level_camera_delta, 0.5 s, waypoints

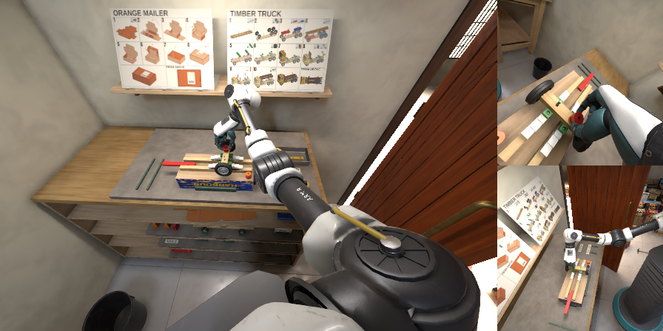R -100 501 591, 0 100 0, -98 0 -18, 11, tips 15 28 124, 15 63 124, 6 44 65, -9 40 58, -21 39 53. Base. Head -33 46. Camera 689, 0 72 69, 100 0 0

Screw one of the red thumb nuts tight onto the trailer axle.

R500500500500537500489t502515496i502487496m500501498r499502499l500501499 B500500500
